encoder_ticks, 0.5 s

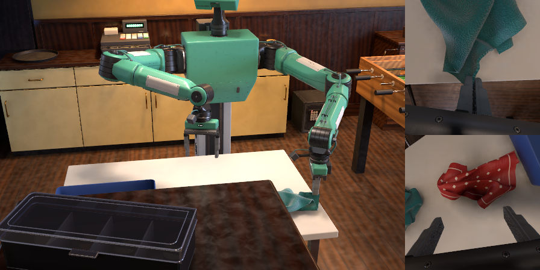R joints 106 35 -107 94 -88 77 -102, 663 -176 202, 18 -3 -98, -34 -94 -3, 93. L joints 84 26 -96 60 89 -79 -70, 757 218 63, 2 -1 -100, -97 24 -2, 2. Torso joints 636. Base. Camera 2126 -397 954, -90 14 -42, 16 99 -1
3249,2443,828,3113,1052,2923,889,93,3007,2348,959,2735,3064,1150,1255,2,636,0,0,2048

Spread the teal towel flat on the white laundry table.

3232,2287,826,3061,1059,2910,1440,84,3063,2380,969,2692,3097,1093,1175,5,636,0,0,2048
